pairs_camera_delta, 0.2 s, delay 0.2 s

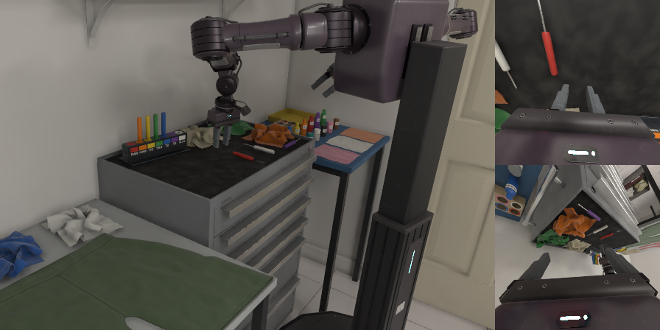R 277 -285 1718, -76 64 8, 24 39 -89, 110. L -90 -76 1531, -13 89 45, -69 24 -68, 34. Base. Camera 1545, 7 -92 -39

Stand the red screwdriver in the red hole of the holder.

R: position x=+0 y=+0 z=+0 | L: position x=+54 y=+11 z=+18 rotation rx=-9.2 ry=-2.1 rz=-13.0 | base forward=+0 left=+0 turn_left=+0.0
